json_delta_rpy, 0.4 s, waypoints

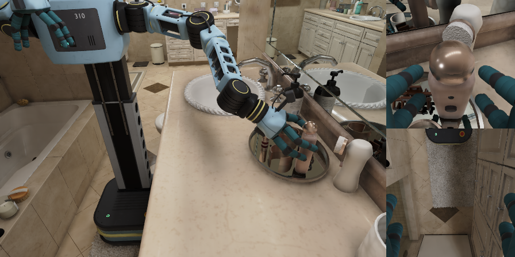R 345 16 1288, 0 0 -100, 0 100 0, 112, tips 19 -66 131, 19 66 131, -19 66 131, -19 -66 131. L 558 709 1056, 29 81 -50, 94 -34 0, 58, tips 19 37 131, 19 -37 131, -19 -37 131, -19 37 131. Camera 1031 431 1420, -84 -1 -54, 1 100 -5

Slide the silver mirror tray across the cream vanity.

{"right": {"position": {"x": -0.1, "y": 0.0, "z": 0.0}, "rotation": {"roll": 0.1, "pitch": 0.1, "yaw": 0.0}}, "left": {"position": {"x": -2.0, "y": -4.9, "z": 1.0}, "grip": 0.53, "thumb": {"thumb_x": 0.0, "thumb_y": 0.2, "thumb_z": 0.1}, "index": {"index_x": 0.0, "index_y": -1.1, "index_z": -0.1}, "middle": {"middle_x": 0.0, "middle_y": -1.1, "middle_z": -0.1}, "ring": {"ring_x": 0.0, "ring_y": 1.3, "ring_z": 0.0}}}
